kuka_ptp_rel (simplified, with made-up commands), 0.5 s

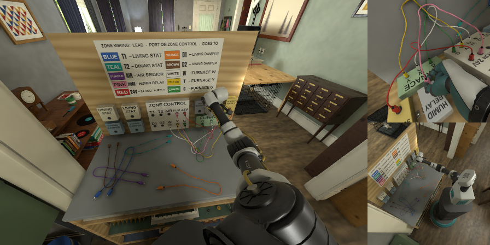R joints 33 47 72 31 -84 -99, 488 -665 1056, 22 -79 -58, 35 61 -71, 0, tips 15 40 123, 17 62 125, 6 45 63, -10 43 56, -22 42 51. Torso joints 440. Base. Head -38 39. Camera 60 -59 1554, 61 -47 -63, -61 -79 0

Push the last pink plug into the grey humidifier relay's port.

PTP_REL {A1 1.53, A2 -0.51, A3 -3.54, A4 -0.58, A5 1.71, A6 -2.00}
SET_thumb({thumb_x 1.6, thumb_y 0.4, thumb_z -0.5})
